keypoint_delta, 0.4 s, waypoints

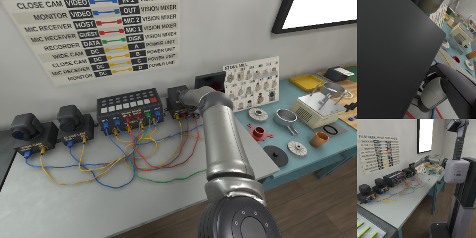R 78 627 640, -26 96 12, 92 21 33, 0, tips 14 30 90, 16 47 92, 5 37 53, -8 37 47. Base. Head -49 45. Camera 641, 0 71 71, 100 0 0

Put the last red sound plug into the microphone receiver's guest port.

R488500514500500500500500500t504520486i505478481m500500500r500500500 B500500500
